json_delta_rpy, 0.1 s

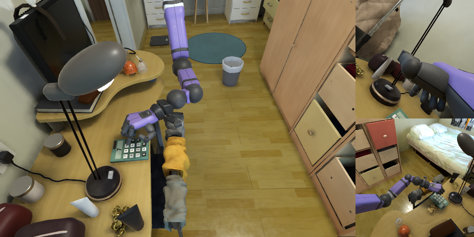R 630 -154 838, 40 -55 -73, 39 -62 68, 0, tips 62 56 51, 18 51 120, 6 36 87, -9 32 79, -20 33 72. Base. Camera 1018 60 1395, -66 -5 -75, -1 100 -6

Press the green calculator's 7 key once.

{"arm": {"position": {"x": -2.5, "y": 15.1, "z": 8.6}, "rotation": {"roll": -1.2, "pitch": -0.9, "yaw": 2.9}}}
